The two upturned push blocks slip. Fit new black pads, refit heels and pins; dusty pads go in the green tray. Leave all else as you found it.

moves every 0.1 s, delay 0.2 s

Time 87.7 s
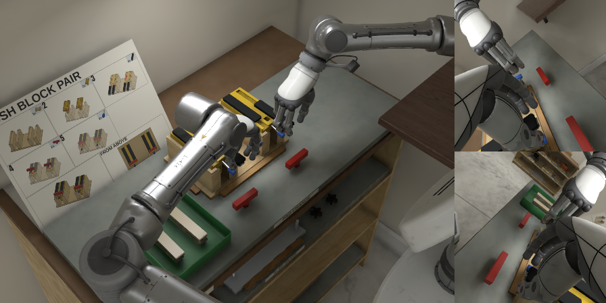C548 R538749496500600501428501430035t514525634i526576635m507576635r489543571e639690497 L506749468500600501428500430035t514475634i525424636m507424635r489457571e454708371

R513499497 L513500497e503499505
R514499506 L514500506e507498512
R513499511e504498498 L513499511
R509499512 L509500511
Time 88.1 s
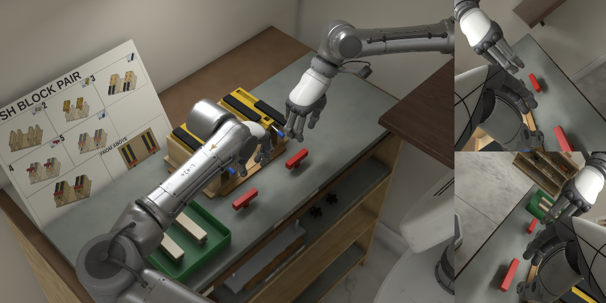C548 R545749492499600500428500430035t514525634i526576635m507576635r489543571e645689495 L513749464500600500428500430035t514475634i525424636m507424635r489457571e453708369

R497497511 L498498511
R487499511 L487499511
R479499516 L479499516
R475499522 L475499522
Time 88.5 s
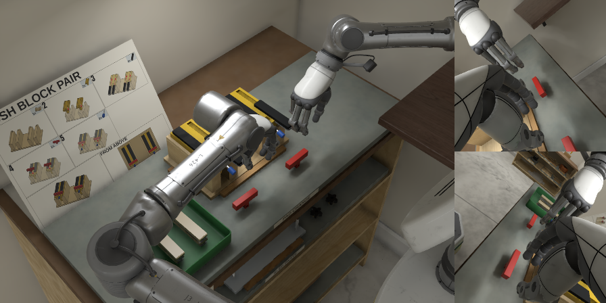C548 R547749497499600500428499430035t514525634i526576635m507576635r489543571e647688494 L515749469500600500428500430035t514475634i525424636m507424635r489457571e456707374

R474499526 L475499525
R475500525 L477499524
R480499520e471504505 L480499519
R485498513 L485498513
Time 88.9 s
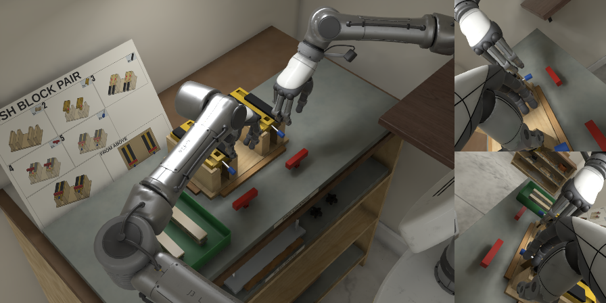C548 R537749507500600499428499430035t514525634i526576635m507576635r489543571e636692497 L505749478500600500428500430035t514475634i525424636m507424635r489457571e459708378

R492498506 L492498506
hold
hold
hold
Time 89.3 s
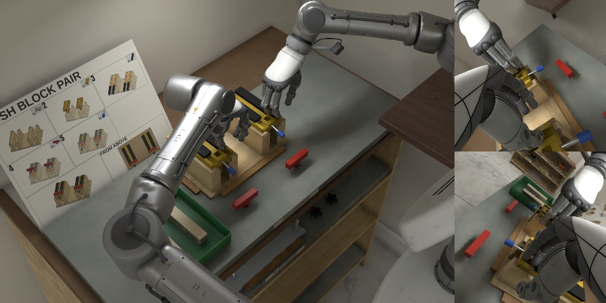C548 R531749512500600499428499430035t514525634i526576635m507576635r489543571e628693499 L500749483500600500428500431034t514474634i525424636m507424635r489457571e462708382

Rm500501500
hold
R502496496m499501500 L502497497
R506492492 L505493492
R510490481 L509490481
R514492468501501500500 L512491467500500500500e484495479
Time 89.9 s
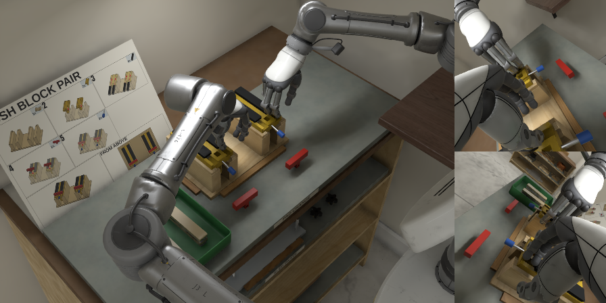C548 R532749512500600500428500430035t514525634i526576635m507576635r489543571e628693499 L500749483500600500428500430034t514474634i525424636m507424635r489457571e462708382

R515496457500502500500 L514497456500499500500
R515501452500503500500 L513503451499498500500
R513512457e517497496 L511514454499498499500
R510525468499502500500e510502498 L509526463499498499500
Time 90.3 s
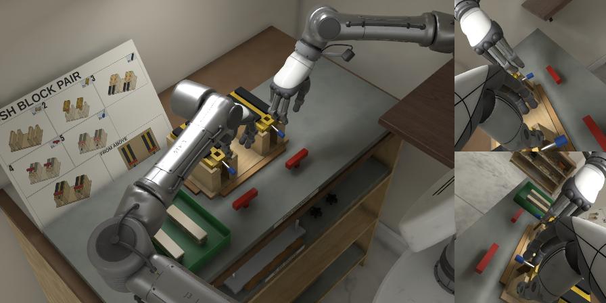C548 R537746501500600501427500431035t514525634i526576635m506577635r489543571e637690497 L504746472499600501429500430035t514475634i525424636m507424635r489457571e455706374

R505531481499502500500 L506530475
R502527492499502500500 L504525485499499500500
R501516497 L502514492
hold
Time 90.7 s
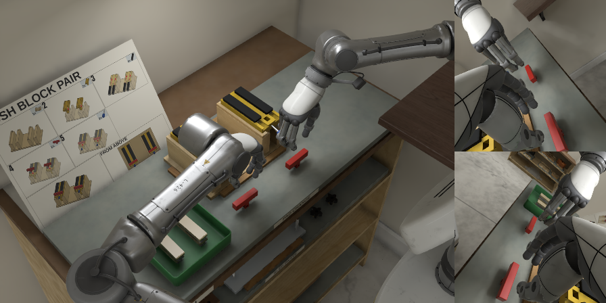C548 R541755487500600501425500434035t514525634i526576635m506577635r489543571e643690496 L508755457500600500431500428035t514475634i525424636m507424635r489457571e449711363

hold
L500499498
hold
Lt500501500i500498500
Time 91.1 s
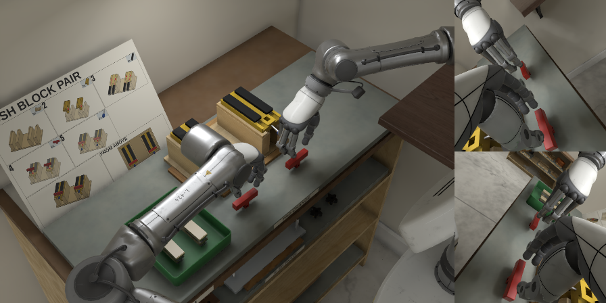C548 R541759487500600500424500435035t514525634i526576635m506577635r489543571e643691496 L509759456499600500431499427035t514475634i525424636m507424635r489457571e449713361

Lt499508501i499489502m499510494
Lt497521502i496477502m499524476
Lt495530500i493472500m500528456
Lt496526497i494476497m499517458
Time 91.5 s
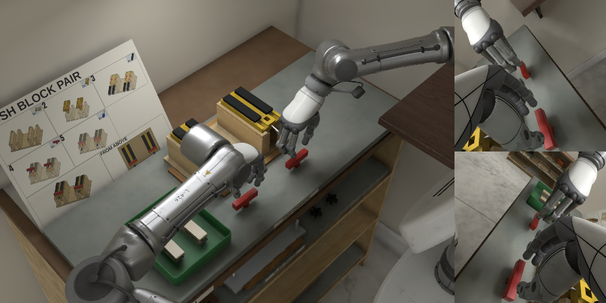C548 R541759487500600500424500435035t514525634i526576635m506577635r489543571e643691496 L508759456500600500431499427040t514479635i525416637m506431631r489457571e449713361

Lt498516497m500503475
Li497495498m501500488
Lm501500494
hold
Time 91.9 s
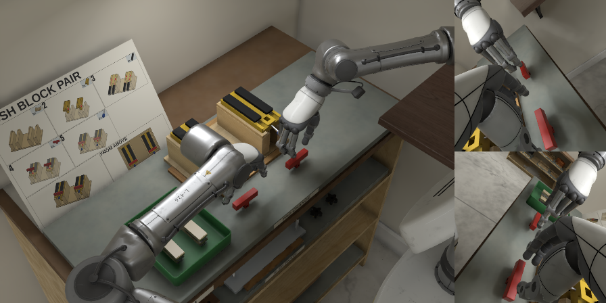C548 R541759487500600500424500435035t514525634i526576635m506577635r489543571e643691496 L508759456500600500431499427072t509509633i518390635m506452585r489457571e449713361

Rt500499501i500502501m500499500
Rt498491502i498510503m500491496
Rt497479502i496523502m499477477
Rt495471499i493528499m500472456
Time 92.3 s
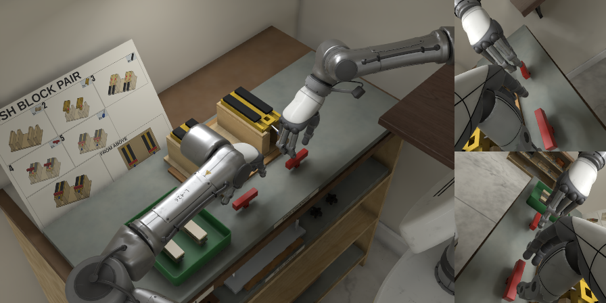C548 R541759487500600500424500435036t514525634i526577635m506577635r489543571e643691496 L508759456500600500431499427072t509510633i517391635m507453580r489457571e449713361

Rt496474497i494524496m501481457
Ri495513497m501494474
Rm501500488
hold
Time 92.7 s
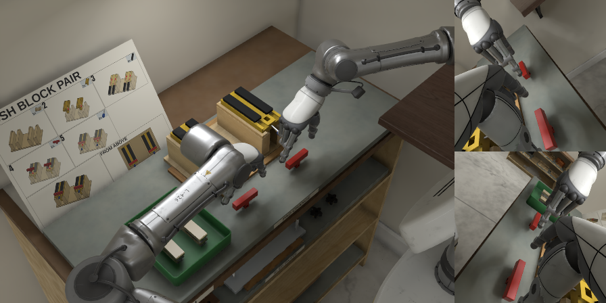C548 R541759487500600500424500435064t510497635i519607636m506547593r489543571e643691496 L508759456500600500431499427072t509510633i516391635m507453580r489457571e449713361

Rm500501497
hold
Rm500500499
R500501499 L500501498
R500506498 L500507498
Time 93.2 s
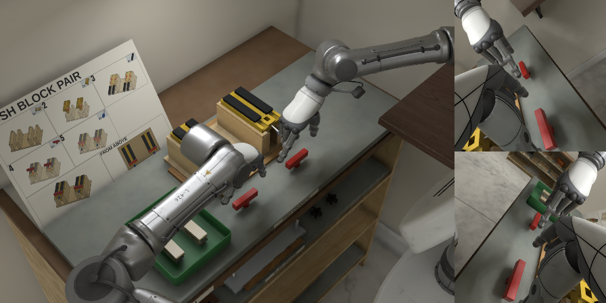C548 R541759487500600500424500435074t509490633i517612634m507547581r489543571e643691496 L508759456500600500431499427072t509510633i516391635m507453580r489457571e449713361

R501512497 L500513498501501499500
R501517497 L501518498
R500519498 L500519498500501500500
R500517498 L500517498
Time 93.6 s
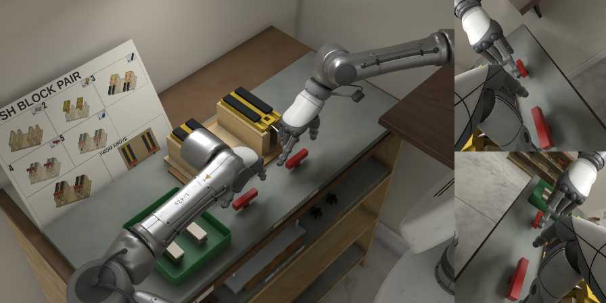C548 R541762487500600500424500435074t509490633i517612634m507547580r489543571e643692496 L509763455500600500431500428072t509510633i516391635m507453580r489457571e449715361

R500512499 L500511499
R501506499 L500505499
L500501498
hold
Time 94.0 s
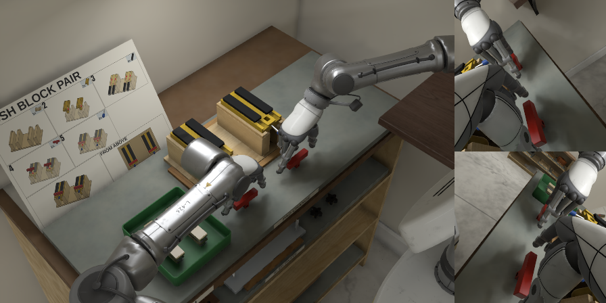C548 R541769487500600500424500435074t509490633i517612634m507547580r489543571e642696497 L509769455500600500430500428072t509510633i516391635m507453580r489457571e449719361

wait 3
Rt501504501i500494501 Lt501496501i499500500
Rt501508501i499491501 Lt501493501i500504500
Rt502510501i500489501 Lt502490501i500507500
Rt502510500i500490500 Lt502490500i500509500
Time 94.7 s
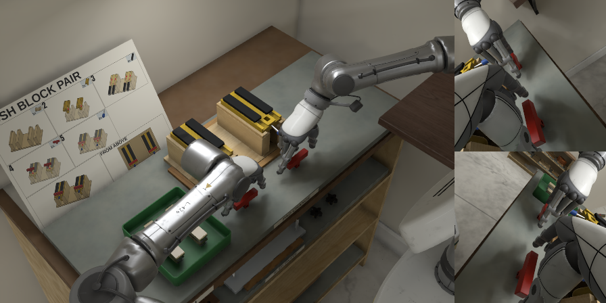C548 R541769487500600500424500435073t509490633i517612634m507547580r489543571e642696497 L508769455500600500430500428072t509510633i516391635m507453580r489457571e449720361

Rt502509500i500490500 Lt502490500i500509500
Rt502509500i500489500 Lt502491500i500510500
Rt502510500i500495500 Lt502491500i500511500
Rt501503500i500495500 Lt500498500i500501500
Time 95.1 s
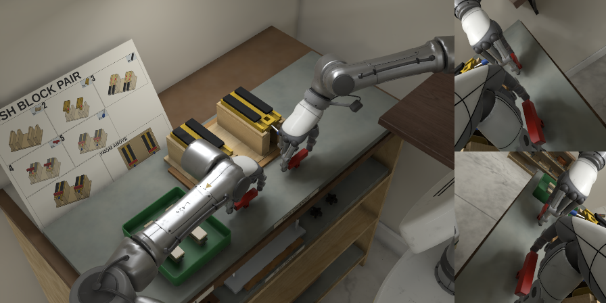C548 R541769487500600500424500435052t511504634i516596635m507547580r489543571e642696497 L508769455500600500430500428053t511496634i516402636m507453580r489457571e449720361

Rt500502500i500495500 Lt500491500i500507500m500500498r500500498
Rt500509500i501486500m500500497r500501497 Lt500483499i501515499m500500496r500500497
Rt501519499i502480498r500500497 Lt501480498i502520498r500500497
Rt501521499m500500496r500500497 Lt501480498i502520498m500500497r500500497
